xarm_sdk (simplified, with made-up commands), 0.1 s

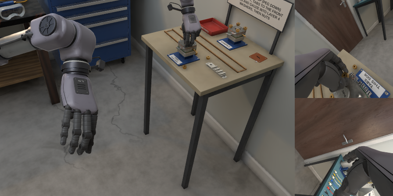R 338 -368 291, -13 -48 -87, 90 -42 10, 96, tips 15 -12 123, 26 105 124, 5 106 125, -16 106 122, -40 102 103. L 264 466 102, 0 1 -100, -72 70 1, 10, tips 14 -35 124, 22 -59 125, 5 -59 124, -12 -42 56, -28 -40 51. Base. Camera 700 -662 797, -37 65 -66, 86 52 3
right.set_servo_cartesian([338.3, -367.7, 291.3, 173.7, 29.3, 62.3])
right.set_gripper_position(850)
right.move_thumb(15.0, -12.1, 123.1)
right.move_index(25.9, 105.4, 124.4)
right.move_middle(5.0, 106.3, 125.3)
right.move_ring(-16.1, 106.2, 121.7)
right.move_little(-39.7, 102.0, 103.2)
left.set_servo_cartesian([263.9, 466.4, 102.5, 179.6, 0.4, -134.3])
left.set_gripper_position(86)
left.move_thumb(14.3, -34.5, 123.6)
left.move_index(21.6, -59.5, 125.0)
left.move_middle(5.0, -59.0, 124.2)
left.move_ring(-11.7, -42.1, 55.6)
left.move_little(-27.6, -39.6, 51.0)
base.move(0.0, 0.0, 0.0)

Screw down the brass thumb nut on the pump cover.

right.set_servo_cartesian([338.6, -368.0, 291.5, 173.7, 29.2, 62.3])
right.move_thumb(15.0, -12.0, 123.1)
left.set_servo_cartesian([264.4, 464.8, 103.4, 180.0, -0.2, -162.9])
left.set_gripper_position(0)
left.move_thumb(18.1, -61.2, 111.3)
left.move_index(20.8, -43.8, 118.4)
left.move_middle(5.0, -46.7, 117.8)
left.move_ring(-11.5, -41.7, 56.3)
left.move_little(-27.3, -39.3, 51.7)
base.move(-0.1, -0.1, 0.0)
